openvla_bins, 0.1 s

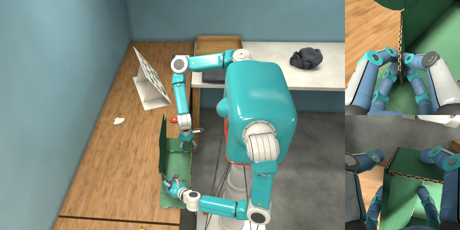R 90 169 1650, 13 66 74, -64 63 -45, 63, tips 0 -38 123, 38 0 123, 0 39 123, -38 0 123. L -26 346 1469, -57 -22 79, 43 -90 6, 0, tips 0 5 121, 9 0 122, 0 -8 122, -7 0 122. Base. Camera 2102, -4 -74 -67

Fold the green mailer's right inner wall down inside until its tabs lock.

128 128 128 128 128 128 123 128 129 128 128 128 128 128 128 128 128 128 128 128 128 128 128 128 128 0 128 128 128 128 128 128 128 128 128 128 128 128 128 128 128
